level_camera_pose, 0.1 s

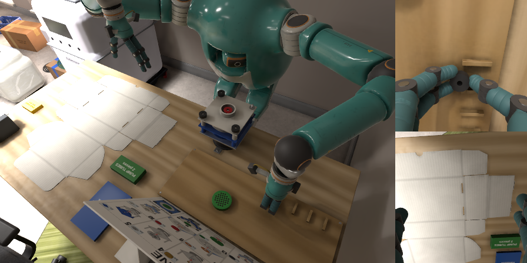R -262 449 709, 0 100 0, 83 0 -56, 126, tips 0 -75 146, 12 74 147, -12 74 147. L 165 643 277, 0 100 0, 56 0 83, 14, tips 0 17 144, 12 -12 146, -12 -16 147. Base. Camera 1406, -5 77 64, 100 7 0
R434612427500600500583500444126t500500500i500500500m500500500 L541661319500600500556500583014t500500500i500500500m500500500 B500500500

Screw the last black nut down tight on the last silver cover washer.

L541657320500600500553500585000t500490497i500507498m500510497
